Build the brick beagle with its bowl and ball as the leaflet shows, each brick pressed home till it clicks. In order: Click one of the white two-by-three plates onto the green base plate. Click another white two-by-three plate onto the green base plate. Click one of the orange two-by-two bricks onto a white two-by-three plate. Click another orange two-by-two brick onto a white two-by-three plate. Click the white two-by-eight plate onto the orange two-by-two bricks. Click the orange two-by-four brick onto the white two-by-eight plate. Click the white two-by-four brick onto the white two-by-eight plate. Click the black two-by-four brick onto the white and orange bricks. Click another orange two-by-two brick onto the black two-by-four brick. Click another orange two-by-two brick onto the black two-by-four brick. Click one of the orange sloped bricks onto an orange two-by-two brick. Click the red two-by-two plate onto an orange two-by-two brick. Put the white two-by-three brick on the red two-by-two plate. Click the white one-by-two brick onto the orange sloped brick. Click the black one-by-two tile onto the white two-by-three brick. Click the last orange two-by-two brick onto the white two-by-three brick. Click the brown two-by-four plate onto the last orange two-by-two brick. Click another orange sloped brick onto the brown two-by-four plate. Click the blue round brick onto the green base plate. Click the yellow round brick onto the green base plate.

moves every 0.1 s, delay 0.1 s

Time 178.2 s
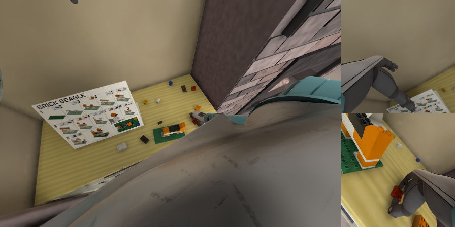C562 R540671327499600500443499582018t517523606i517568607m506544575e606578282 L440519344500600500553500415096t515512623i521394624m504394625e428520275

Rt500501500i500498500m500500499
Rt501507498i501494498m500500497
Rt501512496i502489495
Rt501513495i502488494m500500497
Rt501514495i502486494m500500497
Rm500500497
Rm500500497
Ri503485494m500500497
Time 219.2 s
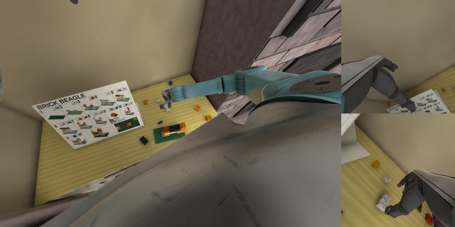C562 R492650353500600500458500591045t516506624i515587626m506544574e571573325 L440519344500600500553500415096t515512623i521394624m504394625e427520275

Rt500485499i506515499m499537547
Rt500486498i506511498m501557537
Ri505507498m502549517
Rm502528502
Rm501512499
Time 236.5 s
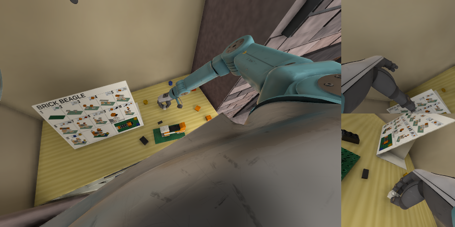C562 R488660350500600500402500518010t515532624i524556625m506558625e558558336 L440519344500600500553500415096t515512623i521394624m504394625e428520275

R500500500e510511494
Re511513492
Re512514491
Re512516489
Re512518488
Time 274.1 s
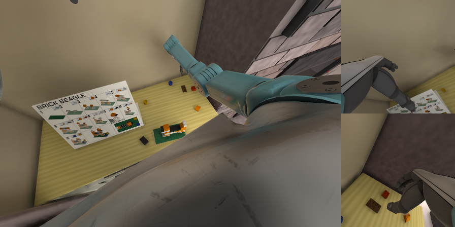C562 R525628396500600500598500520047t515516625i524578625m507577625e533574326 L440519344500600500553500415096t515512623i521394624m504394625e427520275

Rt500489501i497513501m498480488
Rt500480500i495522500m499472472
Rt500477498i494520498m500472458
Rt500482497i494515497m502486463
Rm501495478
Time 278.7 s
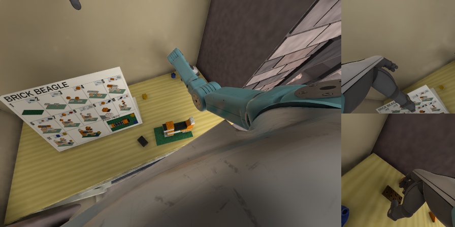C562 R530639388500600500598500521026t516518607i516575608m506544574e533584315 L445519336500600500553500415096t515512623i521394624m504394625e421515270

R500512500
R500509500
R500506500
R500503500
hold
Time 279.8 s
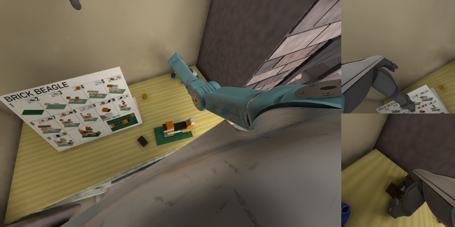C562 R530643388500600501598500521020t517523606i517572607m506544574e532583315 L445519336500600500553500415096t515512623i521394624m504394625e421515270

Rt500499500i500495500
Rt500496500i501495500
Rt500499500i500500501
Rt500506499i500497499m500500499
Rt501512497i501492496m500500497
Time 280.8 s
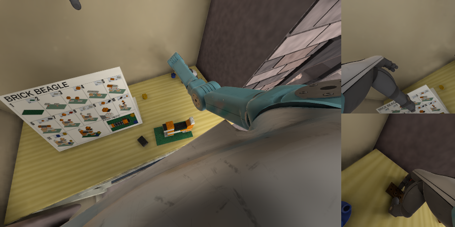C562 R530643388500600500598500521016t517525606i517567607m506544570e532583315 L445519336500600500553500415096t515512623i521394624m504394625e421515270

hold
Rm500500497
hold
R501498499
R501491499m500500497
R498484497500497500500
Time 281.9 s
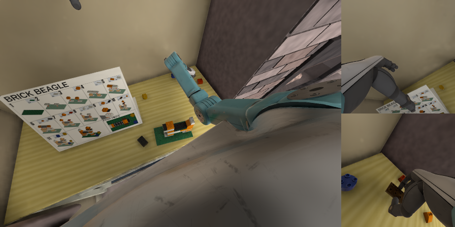C562 R521633376500600501586499551016t517525607i517567608m506544563e538595301 L445519336500600500553500415096t515512623i521394624m504394625e421515270

R472491462499470500500e519518471
R473492462499470500500
R473492463499470500500
R472492463500470500500
R473492463500471500500
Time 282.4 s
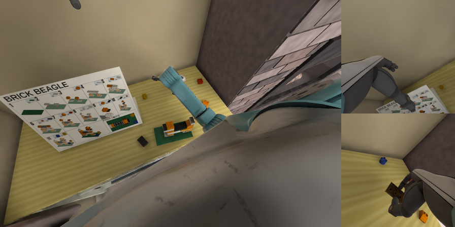C562 R508628357500600500550500586016t517525607i517567608m506544563e546602289 L445519336500600500553500415096t515512623i521394624m504394625e421515270

R473492463499471500500
R472491463499471500500e517501493
R472491462500470501500e518499500
R473492462499470500500e515499501
R473492463499471500500e509500500
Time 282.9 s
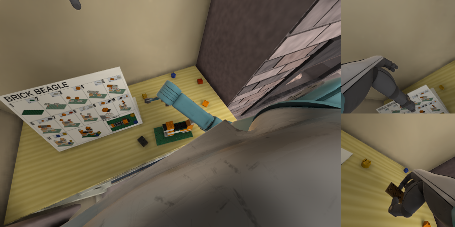C562 R493623337500600501497499600016t517525607i517567608m506544563e554603283 L445519336500600500553500415096t515512623i521394624m504394625e421515270

R473492464499471500500e505499501
R473492463499470500500e503499503
R472491463499470501500e499499505
R472491463500471501500
R473491463500471500500
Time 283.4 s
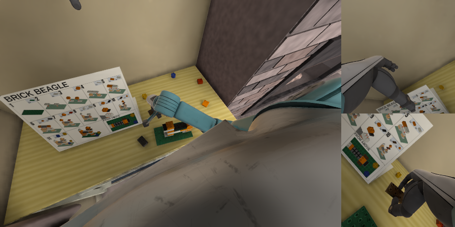C562 R478619317500600500445500583016t517525607i517567608m506544563e557603284 L445519336500600500553500415096t515512623i521394624m504394625e421515270

R472491463499470500500
R472492463499470500500e486497512
R472492463499471500500e484494517
R473491463499471500500e480494516
R473491463499471501500e477491519
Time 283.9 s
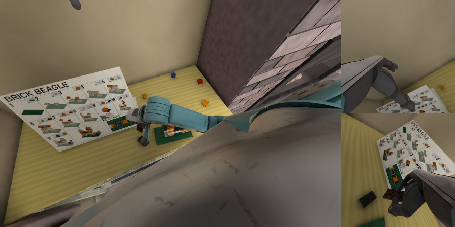C562 R463614296500600501409500542016t517525607i517567608m506544563e550602290 L445519336500600500553500415096t515512623i521394624m504394625e421515270

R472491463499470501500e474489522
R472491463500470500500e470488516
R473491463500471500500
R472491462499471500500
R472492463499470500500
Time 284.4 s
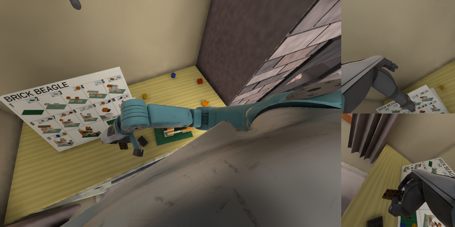C562 R449609276500600501401500488016t517525607i517567608m506544563e535596298 L445519336500600500553500415096t515512623i521394624m504394625e421515270

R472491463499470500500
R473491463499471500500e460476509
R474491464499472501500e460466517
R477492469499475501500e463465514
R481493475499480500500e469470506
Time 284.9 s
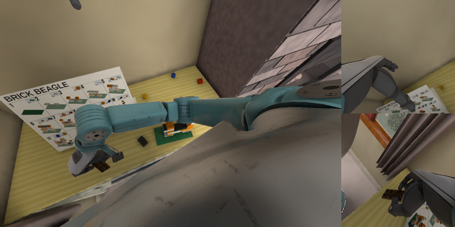C562 R434605256500600501422500438016t517525607i517567608m506544563e513584301 L445519336500600500553500415096t515512623i521394624m504394625e421515270

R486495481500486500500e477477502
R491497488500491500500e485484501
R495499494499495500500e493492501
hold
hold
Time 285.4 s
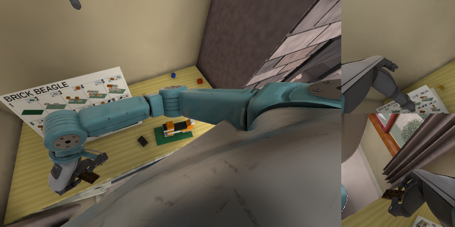C562 R429603248500600500436500423016t517525607i517567608m506544563e502573303 L445519336500600500553500415096t515512623i521394624m504394625e421515270

R500500500500500501500
hold
B500499497
B500495488
B500491476
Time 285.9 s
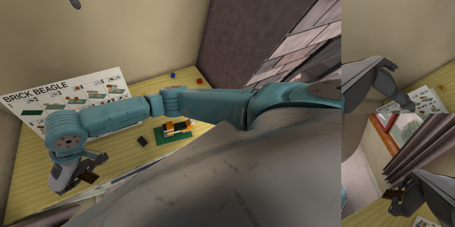C562 R429603248500600500436500423016t517525607i517567608m506544563e502573303 L445519336500600500553500415096t515512623i521394624m504394625e421515270

B499486463
B498481452
B498477442
B498475435
B498473430
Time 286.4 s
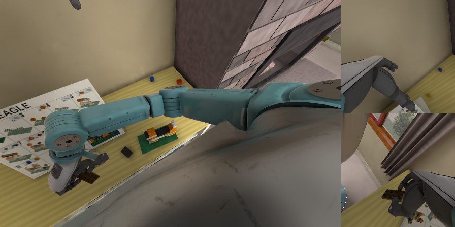C562 R429603248500600500436500423016t517525607i517567608m506544563e499573302 L445519336500600500553500415096t515512623i521394624m504394625e419515267

B497472427
Rt500514494i503486494m500501499 B497472426
B497473428
B498474432
B498476438
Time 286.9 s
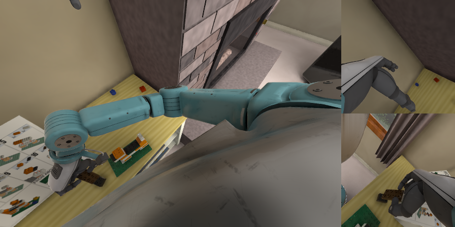C562 R429603248500600500436500423016t516525607i518567608m506545562e498573302 L445519336500600500553500415096t515512623i521394624m504394625e418515267

B498479447
B499483457
B499488467
B499493479
hold
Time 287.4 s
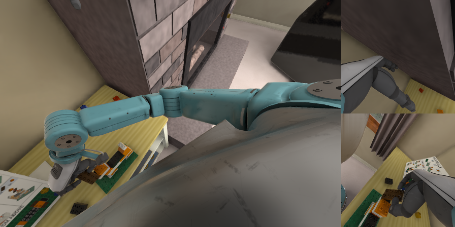C562 R429603248499600500436499423016t516525607i519567608m506545562e501573302 L445519335500600500553500415096t515512623i521394624m504394625e420515269

hold
hold
hold
hold
hold
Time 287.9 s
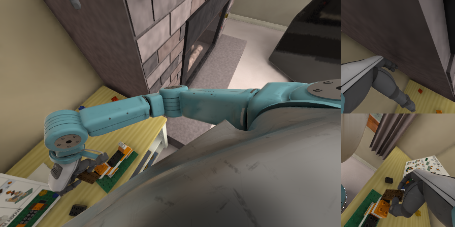C562 R429603248500600500436500423016t516525607i519567608m506545562e502573303 L445519336500600500553500415096t515512623i521394624m504394625e421515270

hold
R499502499500499500500
R499505499500498500500e498495503
R499510499e499493506
R499513500e500493507
R500510500e500494506
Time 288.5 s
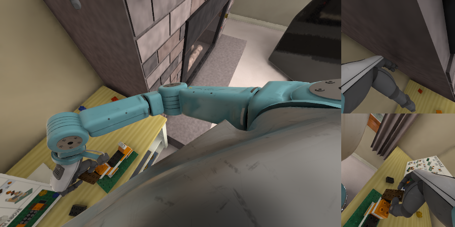C562 R428606248500600500437500422016t516525607i519567608m506545562e502572304 L445519336500600500553500415096t515512623i521394624m504394625e421515270

R500505500e499494505
R500502500e499494504
R500501500e499495504
Re499497503
hold
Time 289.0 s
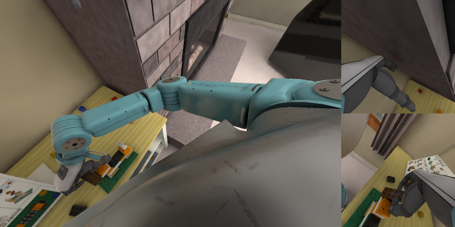C562 R428608248500600500437500422016t516525607i519567608m506545562e501568307 L445519336500600500553500415096t515512623i521394624m504394625e421515270

hold
hold
R499494500t502514493e497491504
R499487499e494482507
R497482499e492477508
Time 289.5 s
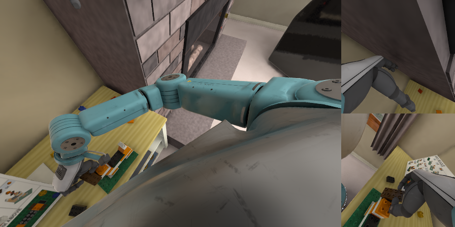C562 R428605248500600500437500422016t517525607i519567608m506545562e500564309 L445519335500600500553500415096t515512623i521394624m504394625e421515270

R495482500e492477506
R490486506500501500500e493482503
R485491512500502500500e493484502
R481498522500503500500e495485503
R481503532500503500500e499491504
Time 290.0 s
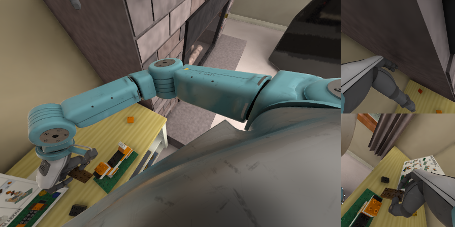C562 R423599251500600500436500423016t517526607i519567609m506545562e496556310 L445519336500600500553500415096t515512623i521394624m504394625e421515270

R491511539500503500500e509501509
R503521540500504500500
R511531535500504501500
R514538527500503500500
R513541518500502500500
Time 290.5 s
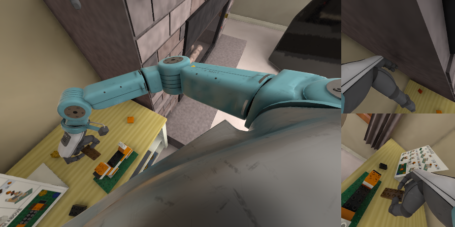C562 R423612272500600500431500428016t517526607i519567609m506545562e504560316 L445519336500600500553500415096t515512623i521394624m504394625e421515270

R510541511500502500500
R507535505
R503527502
R499519502t502513494
R497513503
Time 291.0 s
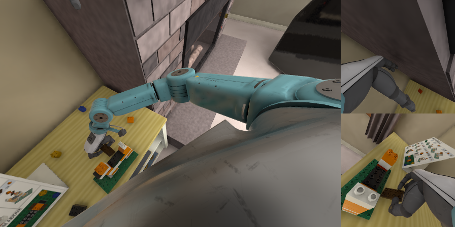C562 R426628275500600500429500429016t517526607i519567609m506545562e508568315 L445519336500600500553500415096t515512623i521394624m504394625e421515270

R494509506
R491508509
R490508510
R490508510
R490509511
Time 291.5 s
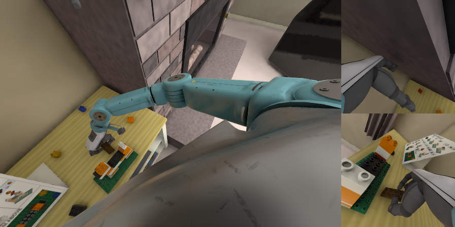C562 R421634280500600500429500429016t518525607i519567609m506545562e505570310 L445519336500600500553500415096t515512623i521394624m504394625e421515270

R490510510
R491511508
R494512506
R496511503
R497509502
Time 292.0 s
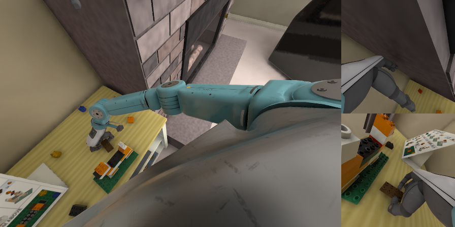C562 R418639283500600500429500429016t519525607i519567609m506545562e501570304 L445519336500600500553500415096t515512623i521394624m504394625e421515270

R498507502
R499505502
hold
R500502500
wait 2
Rt500507498i501492497
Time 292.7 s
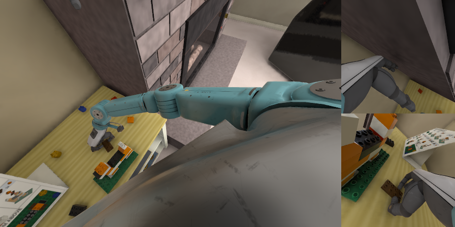C562 R417642284499600500429499429016t519525607i519567609m506545562e499571301 L445519336500600500553500415096t515512623i521394624m504394625e421515270

R500501500t500500501i500499500
Rt500499500i500501500
Rt500498500i500502500
Rt500497500i500503500
Rt500496500i500504500
Rt498494500i498507500m500499505
Ri498506499m500498507
Rt498498499m500498508
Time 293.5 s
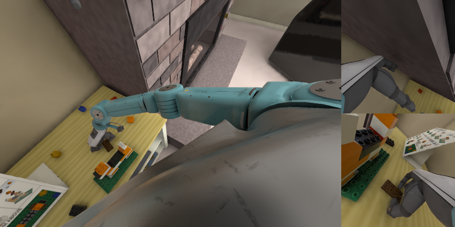C562 R417642284500600500429500429024t518519607i518573609m506544565e499571301 L445519336500600500553500415096t515512623i521394624m504394625e421515270

Rm500500506
Rm500501505
hold
R501500500500501500500
R503500498m500500501
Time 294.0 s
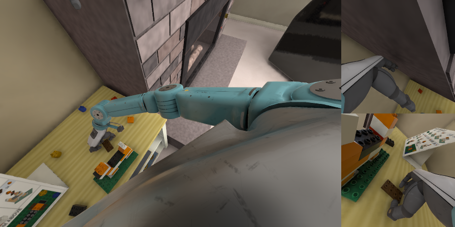C562 R417642284500600500429500429026t516518606i517576608m506544573e499571301 L445519336500600500553500415096t515512623i521394624m504394625e421515270

R504501495500502500500
R505502494500502500500e506501507
R504504495500502500500
R502504498
R501504499
